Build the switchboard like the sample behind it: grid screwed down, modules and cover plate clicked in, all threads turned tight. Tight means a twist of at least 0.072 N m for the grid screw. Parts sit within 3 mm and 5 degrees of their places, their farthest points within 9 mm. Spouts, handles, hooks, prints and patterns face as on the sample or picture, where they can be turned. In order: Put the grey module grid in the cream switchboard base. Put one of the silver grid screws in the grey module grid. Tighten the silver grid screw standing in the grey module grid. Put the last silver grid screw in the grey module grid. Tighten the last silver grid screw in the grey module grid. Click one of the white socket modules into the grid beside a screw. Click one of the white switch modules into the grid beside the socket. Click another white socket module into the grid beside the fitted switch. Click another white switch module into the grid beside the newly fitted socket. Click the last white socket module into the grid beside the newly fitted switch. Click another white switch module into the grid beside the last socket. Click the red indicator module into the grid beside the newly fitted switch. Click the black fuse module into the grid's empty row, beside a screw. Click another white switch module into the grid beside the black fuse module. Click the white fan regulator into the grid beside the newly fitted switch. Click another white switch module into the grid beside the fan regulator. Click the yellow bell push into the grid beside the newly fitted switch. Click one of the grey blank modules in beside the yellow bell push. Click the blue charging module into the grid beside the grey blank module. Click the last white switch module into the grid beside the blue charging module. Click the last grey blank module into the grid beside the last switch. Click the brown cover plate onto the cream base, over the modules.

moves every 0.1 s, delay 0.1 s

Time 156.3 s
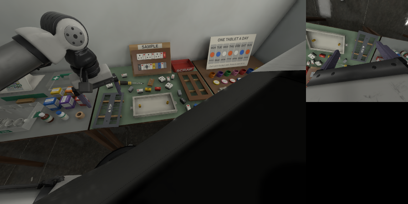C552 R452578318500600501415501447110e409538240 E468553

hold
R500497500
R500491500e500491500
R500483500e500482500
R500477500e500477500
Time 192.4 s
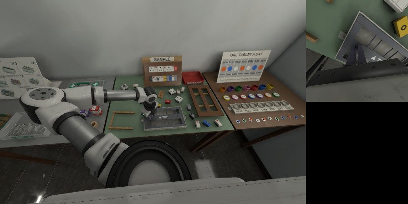C552 R495653338500600500572500569008e422561297 E496553

R501500501500561500500
R501500501500561500500
R500500501500561499500
R500500501500561499500
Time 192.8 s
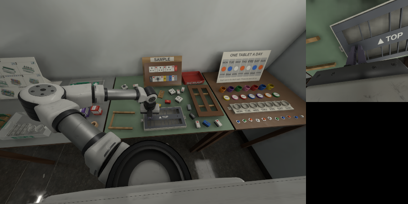C552 R495653338499600500599501487008e423558298 E496553

R500500501500561499500
R501500501500561499500
R501500501500561499500
R501500501500561499500
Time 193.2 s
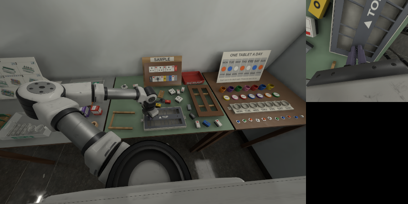C552 R495653338500600500552500415008e423556298 E496553

R501500501500561499500
R500500501500561499500
R500500501500561499500
R500500501500560500500
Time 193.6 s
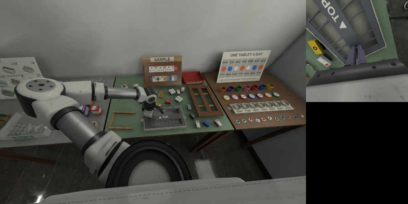C552 R495653339500600500466500406008e424554298 E496553

R501500501500560500500
R501500501500561500500
R500500501500561500500
R500500501499561500500e500500501
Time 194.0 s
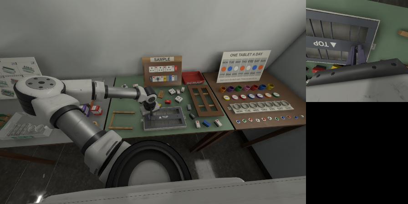C552 R495653339500600500406500467008e425552299 E496553

R500500501499560499500
R500500501500557499510
R500500501501545499507
R500500501500530500500
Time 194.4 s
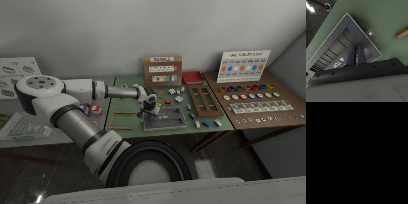C552 R495653339500600500419500558008e425552299 E496553

R500500501500515500500
R500501500
hold
hold
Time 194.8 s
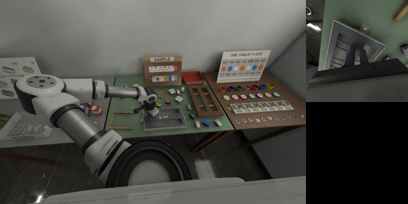C552 R495653339500600500432500573015e425552299 E496553

hold
hold
R500500500500491500500
R500500500500479500500
R500500500500462501500
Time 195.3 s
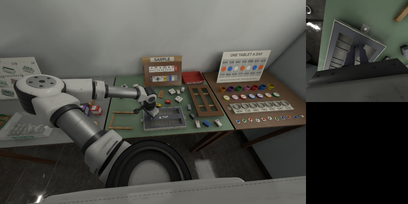C552 R495653339500600500428500569015e425552299 E496553

R500500500500448501500
R500500500501442500500
R500500500501441500500
R500500500500440500500
